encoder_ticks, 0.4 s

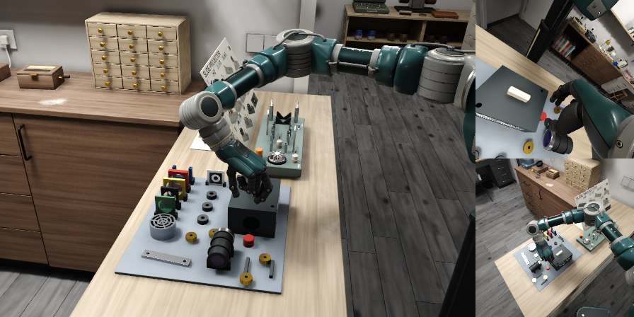R joints 91 69 -102 82 125 -95 -117, 440 -355 131, 1 0 -100, -62 79 0, 36, tips 15 21 125, 24 72 126, 6 72 125, -10 40 66, -22 39 60. Torso joints 772. Base. Camera 969 303 695, -53 -69 -49, -80 60 2
3078,2831,891,2980,3467,967,715,36,15,21,125,24,72,126,6,72,125,-10,40,66,-22,39,60,772,0,0,2048

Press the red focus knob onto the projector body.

3000,2757,890,2947,3440,1012,648,35,15,21,125,24,72,126,6,71,126,-10,41,66,-21,39,60,771,0,0,2048
